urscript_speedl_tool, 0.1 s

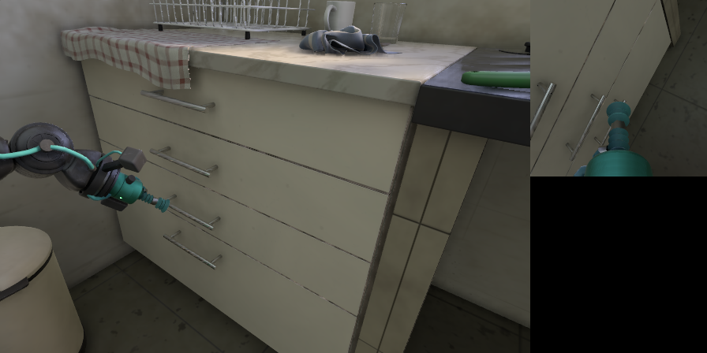R -161 300 442, 70 64 32, 10 35 -93, 40. Camera 337, 1 47 88, 100 -3 0

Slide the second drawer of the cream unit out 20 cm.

speedl(in_tool([0.052, 0.043, 0.038, 0.43, 0.43, -0.38]), a=5)
rq_move(0)
